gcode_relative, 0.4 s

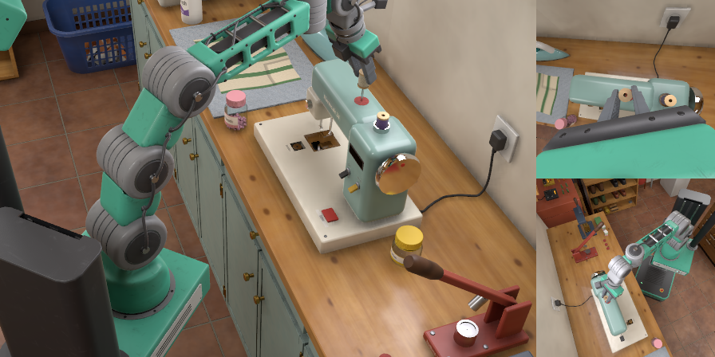R 620 -267 350, 39 -18 -90, -43 -90 0, 26. Camera -733 -633 1302, 68 29 -68, 42 -91 2

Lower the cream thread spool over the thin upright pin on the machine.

G91 G1 X0.1 Y0.1 Z-28.2 A0.0 B0.0 C0.0 S19.9
